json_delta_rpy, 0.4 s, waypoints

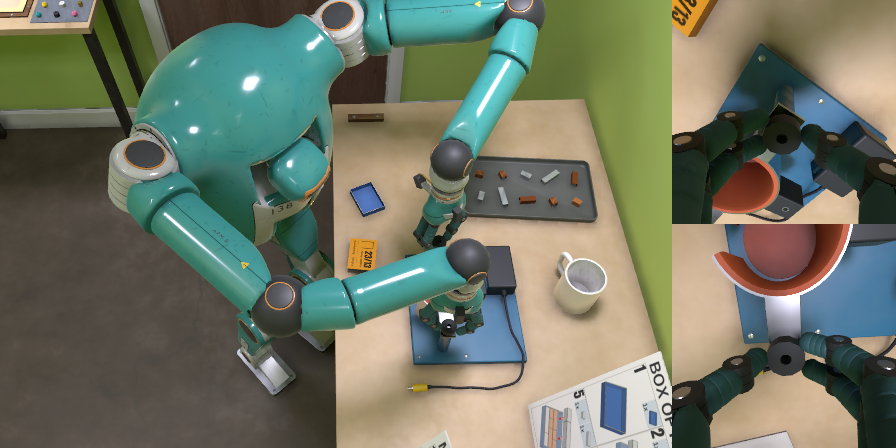R 516 29 122, 1 0 -100, 71 71 0, 24, tips 0 -21 146, 12 20 147, -12 21 146. L 383 162 119, 7 -4 -100, 21 98 -3, 24, tips 0 21 146, 12 -19 147, -12 -20 147. Base. Camera 742 -474 1262, -39 38 -84, 71 70 -2

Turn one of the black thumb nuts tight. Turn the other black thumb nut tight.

{"right": {"position": {"x": -0.4, "y": 2.4, "z": 0.7}, "rotation": {"roll": 0.3, "pitch": 0.3, "yaw": -38.9}, "grip": 0.04, "thumb": {"thumb_x": 0.0, "thumb_y": 13.3, "thumb_z": -4.7}, "index": {"index_x": 0.0, "index_y": -8.9, "index_z": -2.5}, "middle": {"middle_x": 0.0, "middle_y": -10.2, "middle_z": -3.1}}, "left": {"position": {"x": 1.5, "y": -0.5, "z": 0.9}, "rotation": {"roll": 2.9, "pitch": -0.9, "yaw": -38.7}, "grip": 0.04, "thumb": {"thumb_x": 0.0, "thumb_y": -14.0, "thumb_z": -6.0}, "index": {"index_x": 0.0, "index_y": 10.1, "index_z": -3.6}, "middle": {"middle_x": 0.0, "middle_y": 11.0, "middle_z": -4.0}}, "base": {"forward": 0.2, "left": -0.3, "turn_left": 0.0}}
